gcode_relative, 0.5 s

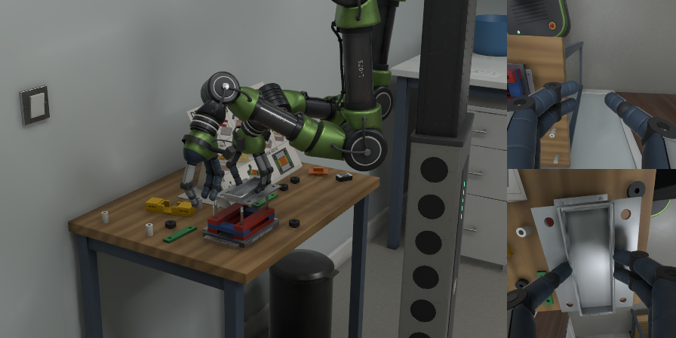R 349 98 131, -1 1 -100, -98 21 1, 46, tips 0 -31 144, 12 32 146, -12 32 146. L 345 403 210, 0 -1 -100, 25 97 0, 30, tips 0 24 145, 12 -23 146, -12 -23 146. Base. Camera -327 1868 848, 33 -88 -34, -94 -35 0

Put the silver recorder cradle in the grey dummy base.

T1 G91 G1 X6.1 Y5.4 Z-7.2 A0.0 B0.0 C0.0 S30.7
T2 G91 G1 X0.0 Y0.0 Z0.0 A0.0 B0.0 C0.0 S30.2
